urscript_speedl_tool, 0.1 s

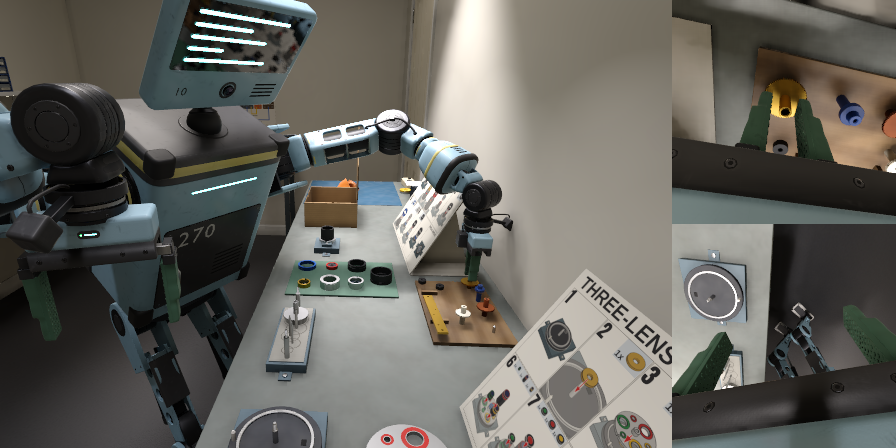R -241 245 374, 0 100 0, -96 0 -29, 110. L 351 463 918, -1 100 0, -6 0 -100, 24. Base. Camera 514, 0 34 94, 100 -1 0

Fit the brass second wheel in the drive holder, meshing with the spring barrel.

speedl(in_tool([0.000, 0.000, 0.000, 0.00, 0.00, 0.00]), a=5) # right
rq_move(0) # right
speedl(in_tool([0.000, 0.000, 0.000, 0.00, 0.00, 0.00]), a=5) # left
rq_move(200) # left
set_base([0.000, 0.000, 0.00])
